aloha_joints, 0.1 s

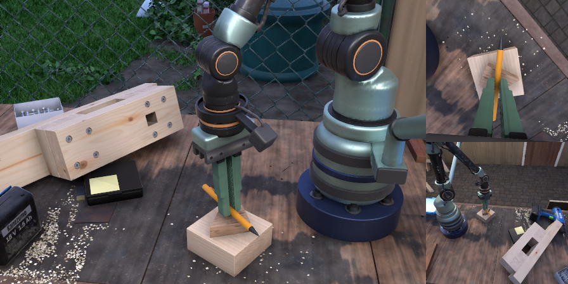R joints -34 -1 146 39 84, 193 129 85, -7 -4 -100, 77 64 -8, 8. Camera 132 721 526, 12 -86 -49, -99 -14 -1
[-0.591, -0.013, 2.556, 0.677, 1.467, 0.10]

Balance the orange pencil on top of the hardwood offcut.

[-0.590, -0.007, 2.559, 0.667, 1.470, 0.00]
